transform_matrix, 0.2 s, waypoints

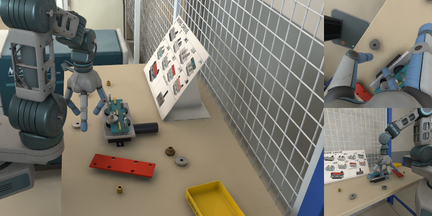R 390 78 80, 0 0 -100, 90 -44 0, 42, tips 0 -31 158, 123 0 139, 0 31 157, -123 0 139. Base. Camera 24 -908 773, 48 69 -54, 84 -54 6
matrix: 0.436 0.900 0.001 0.390 0.900 -0.436 -0.005 0.078 -0.004 0.003 -1.000 0.080; gripper: 0.042; thumb: 0.000 -0.031 0.158; index: 0.123 0.000 0.139; middle: 0.000 0.031 0.157; ring: -0.123 0.000 0.139
base: 0.000 0.000 0.000

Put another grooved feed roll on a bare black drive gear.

matrix: 0.564 0.826 0.000 0.374 0.826 -0.564 -0.005 0.103 -0.004 0.003 -1.000 0.054; thumb: 0.000 -0.030 0.158; index: 0.124 0.000 0.139; middle: 0.000 0.030 0.157; ring: -0.124 0.000 0.138
